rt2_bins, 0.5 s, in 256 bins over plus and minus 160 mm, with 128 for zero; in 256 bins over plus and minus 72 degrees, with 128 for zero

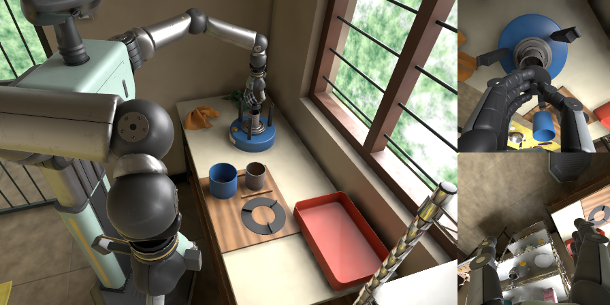R 434 -512 586, 0 0 -100, 0 100 0, 126, tips 0 -75 145, 23 74 147, 0 74 147, -23 74 147. L 525 583 237, 0 -1 -100, 88 -47 1, 10, tips 0 14 145, 23 -8 146, 0 -13 147, -23 -9 145. Base. Camera 552 -708 1089, -9 73 -68, 99 12 1

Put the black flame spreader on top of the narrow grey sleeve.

0 128 128 128 128 128 128 0 128 128 128 128 128 128 128 128 128 128 128 128 128 134 115 128 128 128 255 128 129 129 128 128 128 128 128 128 128 128 128 128 128 128
